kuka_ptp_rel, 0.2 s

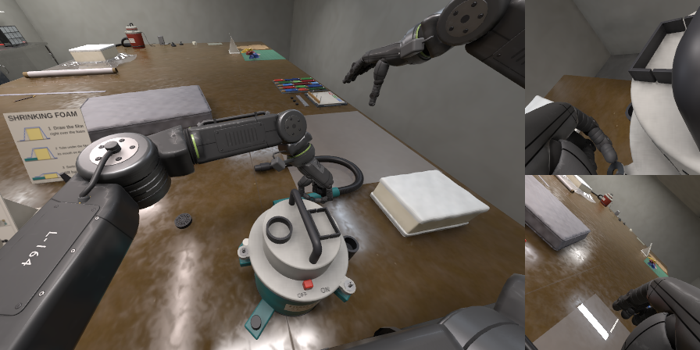R joints 142 69 -115 97 97 -62 17, 547 -347 422, 25 6 -97, 95 20 26, 81, tips 13 -10 103, 18 89 104, 3 90 105, -11 90 102, -24 88 86. L joints 97 -7 -93 71 128 -67 -47, 392 -201 208, -9 6 -99, 50 87 1, 6, tips 15 -25 91, 16 -50 92, 5 -38 54, -9 -35 49, -18 -34 44. Torso joints 752. Base. Head -11 43. Camera 136 -19 568, 72 -14 -68, -19 -98 0

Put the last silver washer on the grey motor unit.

R: PTP_REL {A1 -0.07, A2 0.01, A3 -0.01, A4 -0.13, A5 0.06, A6 0.05, A7 -0.14}
L: PTP_REL {A1 -0.35, A2 -0.08, A3 -0.15, A4 -0.10, A5 -0.23, A6 0.14, A7 -0.12}
L: GRIP(0.0)
